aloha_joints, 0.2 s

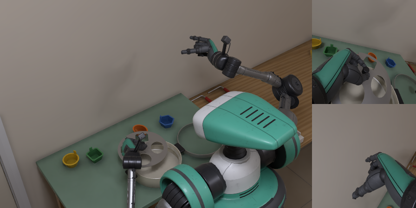R joints 93 60 -45 132 -142 86 -33, 499 -175 1364, 82 56 -8, 56 -83 -3, 72, tips 15 -12 123, 15 106 124, 6 44 75, -10 40 66, -21 39 60. L joints 11 35 -15 131 36 -57 71, 482 80 976, 20 -79 -58, -97 -25 0, 7, tips 15 -31 124, 15 -61 125, 7 -45 62, -10 -43 56, -22 -42 51. Torso joints 258. Base. Camera -604 763 2286, 62 -44 -65, -59 -81 -2
[0.197, 0.606, -0.256, 2.281, 0.633, -0.997, 1.243, 0.07, 0.015, -0.031, 0.124, 0.015, -0.061, 0.125, 0.007, -0.045, 0.062, -0.010, -0.043, 0.056, -0.022, -0.042, 0.051, 1.619, 1.050, -0.786, 2.311, -2.480, 1.506, -0.574, 0.75, 0.015, -0.012, 0.123, 0.015, 0.106, 0.124, 0.006, 0.044, 0.075, -0.010, 0.040, 0.066, -0.021, 0.039, 0.060, 0.258, 0.000, 0.000, 0.000]

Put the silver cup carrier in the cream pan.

[0.199, 0.662, -0.287, 2.263, 0.813, -0.930, 1.101, 0.00, 0.018, -0.052, 0.117, 0.019, -0.041, 0.118, 0.007, -0.045, 0.062, -0.010, -0.043, 0.056, -0.021, -0.042, 0.051, 1.619, 1.051, -0.785, 2.311, -2.480, 1.506, -0.574, 0.74, 0.015, -0.012, 0.123, 0.016, 0.106, 0.124, 0.006, 0.043, 0.075, -0.010, 0.041, 0.066, -0.021, 0.039, 0.060, 0.258, 0.000, 0.000, 0.000]
